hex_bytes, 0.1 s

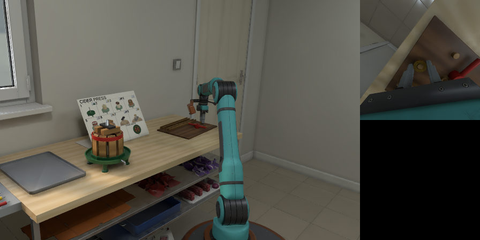R 185 637 2180, 0 100 0, 22 0 -98, 34. Base. Camera 671, 1 28 96, 100 -4 0

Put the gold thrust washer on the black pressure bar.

7FB7FB7EA800800800BF3800800800
